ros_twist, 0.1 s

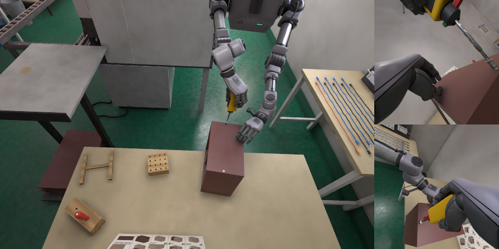R 688 -55 1227, -1 1 -100, 46 89 1, 29, tips -12 21 119, 22 59 122, 5 72 125, -14 81 122, -32 66 109. L 805 2 1081, 62 -41 -66, -55 37 -75, 15, tips 15 -33 124, 22 -62 125, 5 -62 125, -12 -63 122, -32 -64 110. Base. Camera 1360 -183 1855, -60 -9 -79, -18 98 3

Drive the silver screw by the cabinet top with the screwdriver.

right_twist: {linear: {x: -0.005, y: -0.001, z: -0.026}, angular: {x: 0.00, y: 0.00, z: 0.00}}
right_gripper: {position: 0.014}
right_thumb: {thumb_x: 0.000, thumb_y: 0.000, thumb_z: 0.000}
right_index: {index_x: 0.000, index_y: 0.000, index_z: 0.000}
right_middle: {middle_x: 0.000, middle_y: 0.000, middle_z: 0.000}
right_ring: {ring_x: 0.000, ring_y: 0.000, ring_z: 0.000}
right_little: {little_x: 0.000, little_y: 0.000, little_z: 0.000}
left_twist: {linear: {x: 0.000, y: 0.000, z: 0.000}, angular: {x: 0.00, y: 0.00, z: 0.00}}
left_gripper: {position: 0.045}
left_thumb: {thumb_x: 0.000, thumb_y: 0.000, thumb_z: 0.000}
left_index: {index_x: 0.000, index_y: 0.000, index_z: 0.000}
left_middle: {middle_x: 0.000, middle_y: 0.000, middle_z: 0.000}
left_ring: {ring_x: 0.000, ring_y: 0.000, ring_z: 0.000}
left_little: {little_x: 0.000, little_y: 0.000, little_z: 0.000}
cmd_vel: {linear: {x: 0.000, y: 0.000}, angular: {z: 0.00}}
